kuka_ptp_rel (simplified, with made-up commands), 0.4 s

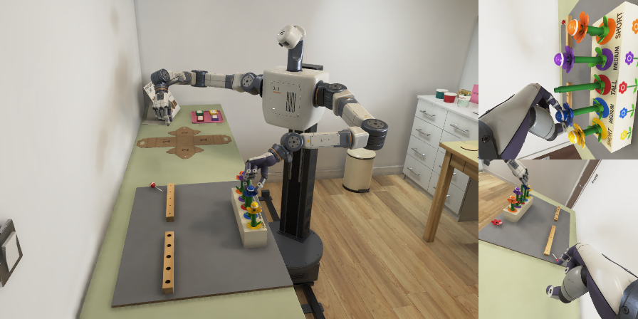R joints 25 88 -14 97 114 -71 -23, 470 -442 273, -11 16 -98, 84 54 0, 31, tips 15 15 125, 15 80 125, 6 43 74, -10 40 66, -21 39 60. L joints 74 49 -80 97 59 -35 -34, 679 167 195, 70 15 -70, -22 98 -1, 14, tips 16 -26 124, 15 -63 125, 7 -45 64, -10 -42 57, -22 -41 52. Torso joints 712. Base. Camera 1625 765 806, -75 -52 -41, -57 82 1

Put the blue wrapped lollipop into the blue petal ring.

R: PTP_REL {A1 0.85, A2 -4.89, A3 -2.18, A4 10.76, A5 -8.45, A6 3.36, A7 7.73}
R: GRIP(41.1)
L: PTP_REL {A1 1.49, A2 0.25, A3 0.50, A4 0.45, A5 1.79, A6 -1.46, A7 -0.71}
L: GRIP(24.4)
L: SET_thumb({thumb_x -0.4, thumb_y 7.3, thumb_z 0.1})
L: SET_index({index_x 0.0, index_y -11.3, index_z 0.3})
L: SET_middle({middle_x 0.0, middle_y 2.1, middle_z 4.0})
L: SET_ring({ring_x 0.5, ring_y 0.6, ring_z 3.8})
L: SET_little({little_x 0.2, little_y 1.1, little_z 2.3})
